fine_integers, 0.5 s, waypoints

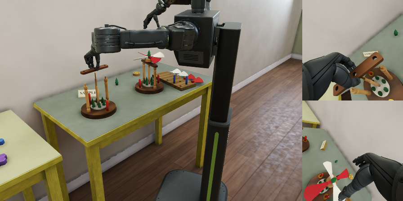R 371 -252 1261, 0 0 -100, 99 -10 0, 81, tips 13 -10 103, 18 89 104, 3 90 105, -11 90 102, -24 88 86. L 552 140 1105, 1 0 -100, -95 30 -1, 23, tips 13 -20 105, 20 -56 105, 5 -56 105, -9 -36 47, -18 -35 43. Base. Camera -161 1215 1521, 31 -84 -44, -94 -34 0
37076,-25230,126053,-23314,-21032,0,8060,1255,-1037,10329,1774,8900,10427,331,8963,10528,-1055,8991,10217,-2366,8785,8576,55203,13996,110522,-18464,25300,-66,2335,1274,-2026,10465,1977,-5610,10540,534,-5632,10473,-867,-3588,4692,-1841,-3541,4266,0,0,0

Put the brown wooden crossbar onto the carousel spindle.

37068,-25210,126060,-23300,-21058,-9,8060,1252,-1034,10329,1776,8898,10428,330,8961,10529,-1056,8989,10218,-2367,8783,8577,55216,14150,108201,-18464,25300,-67,895,1370,-3448,10059,1906,-4970,10359,489,-5069,10315,-879,-3613,4687,-1807,-3541,4256,0,0,0
